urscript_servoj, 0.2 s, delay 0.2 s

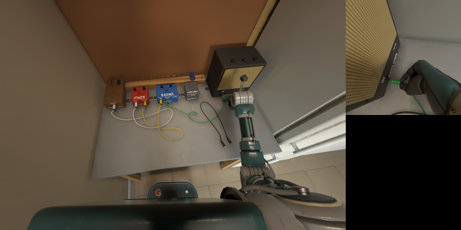R joints 12 22 2 90 9 -73 103, 592 -333 39, 57 39 -72, 8 -90 -43, 0, tips 11 42 124, 16 57 126, 6 44 69, -10 40 61, -21 40 55. Torso joints 723. Base. Head -1 59. Camera 116 -6 669, 52 -1 -86, -2 -100 0
servoj([0.2178, 0.3824, 0.0355, 1.5787, 0.1484, -1.2721, 1.8036])
rq_move(255)
set_thumb([0.011, 0.042, 0.124])
set_index([0.016, 0.057, 0.126])
set_middle([0.006, 0.044, 0.069])
set_ring([-0.010, 0.040, 0.061])
set_little([-0.021, 0.040, 0.055])
set_torso([0.723])
set_base([0.000, 0.000, 0.0000])
set_head([-0.0220, 1.0298])

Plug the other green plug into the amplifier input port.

servoj([0.2633, 0.3694, 0.0180, 1.5318, 0.1390, -1.2489, 1.8014])
set_thumb([0.019, 0.073, 0.109])
set_index([0.023, 0.024, 0.109])
set_middle([0.006, 0.044, 0.064])
set_ring([-0.010, 0.041, 0.058])
set_little([-0.021, 0.041, 0.053])
set_base([0.000, 0.000, -0.0005])
